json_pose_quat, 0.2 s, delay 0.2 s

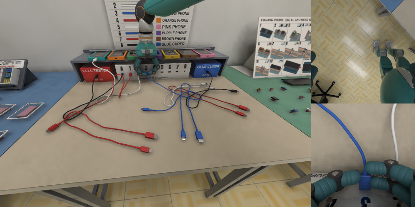R 538 -383 38, 2 1 -100, 58 81 2, 7, tips 0 -11 129, 12 11 130, -12 15 131. L 344 332 491, 0 0 -100, 0 -100 0, 126, tips 0 75 145, 12 -74 147, -12 -74 147. Base. Head -46 39. Camera 166 -61 254, 54 -56 -63, -72 -70 0
{"right": {"position": [0.538, -0.383, 0.038], "rotation": [0.007, 0.307, 0.952, 0.007], "gripper": 0.007, "thumb": [0.000, -0.011, 0.129], "index": [0.012, 0.011, 0.130], "middle": [-0.012, 0.015, 0.131]}, "left": {"position": [0.344, 0.332, 0.491], "rotation": [0.000, -1.000, 0.000, -0.001], "gripper": 0.126, "thumb": [0.000, 0.075, 0.145], "index": [0.012, -0.074, 0.147], "middle": [-0.012, -0.074, 0.147]}, "base": [0.000, 0.000, 0.000], "head": [-0.800, 0.682]}

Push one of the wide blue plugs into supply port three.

{"right": {"position": [0.541, -0.386, 0.038], "rotation": [0.009, 0.309, 0.951, 0.006], "gripper": 0.000, "thumb": [0.000, 0.004, 0.118], "index": [0.012, -0.001, 0.123], "middle": [-0.012, -0.001, 0.123]}, "left": {"position": [0.346, 0.331, 0.490], "rotation": [0.001, -1.000, 0.000, 0.000]}, "head": [-0.798, 0.682]}
